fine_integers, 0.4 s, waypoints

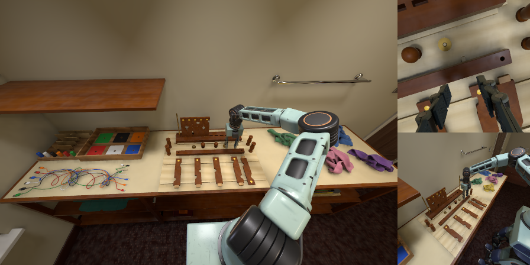R 570 -114 114, 0 -5 -100, -4 -100 5, 48. Base. Camera 1 131 814, 71 -3 -70, -4 -100 0
56971,-11375,11360,30874,-581,48,4821,0,0,0

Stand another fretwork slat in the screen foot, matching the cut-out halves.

54751,-14051,6989,31252,-5,-3436,4820,-46,35,-5
